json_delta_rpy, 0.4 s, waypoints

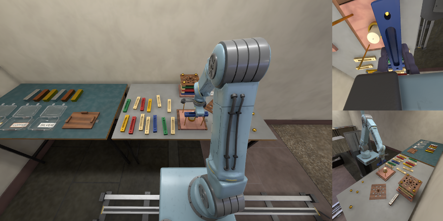R 491 -13 160, 4 -3 -100, -100 1 -4, 27. Base. Camera 18 184 711, 66 0 -75, 0 -100 0

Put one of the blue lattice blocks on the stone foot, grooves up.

{"arm": {"position": {"x": 0.7, "y": -0.2, "z": -58.4}, "rotation": {"roll": 2.3, "pitch": 2.3, "yaw": 0.0}, "grip": 0.24}, "base": {"forward": 0.0, "left": -0.1, "turn_left": 0.0}}
